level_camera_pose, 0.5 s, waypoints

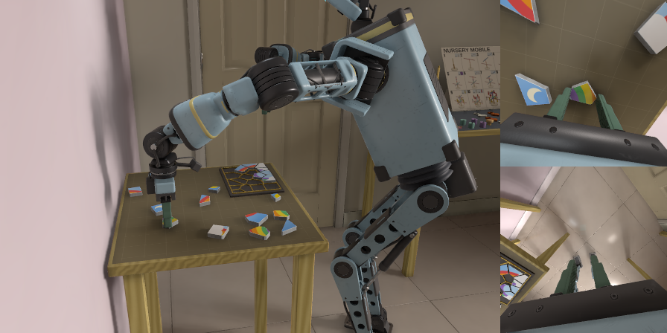R 61 391 1664, 0 100 -1, 39 1 92, 27. L -221 521 1003, 0 100 0, 22 0 -98, 47. Base. Camera 542, 0 35 94, 100 1 0
R515598666500600499539501592027 L445630501500600500522500402047 B500500500

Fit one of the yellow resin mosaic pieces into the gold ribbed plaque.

L446627502500600500516500401042
